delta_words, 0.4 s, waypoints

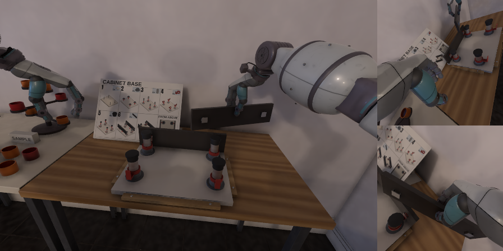R 208 235 664, 0 100 0, -30 0 95, 10, tips 22 45 151, 34 75 154, 9 75 153. L -405 220 516, 0 100 0, -69 0 -72, 52, tips 21 -22 153, 34 -94 155, 9 -94 155. Camera 436, 2 43 90, 100 -5 0

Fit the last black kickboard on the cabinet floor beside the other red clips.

R left 38 up 14 near 45 ccw 25 close 10t504532485i497484494m499482491 L right 0 close 1t500499501
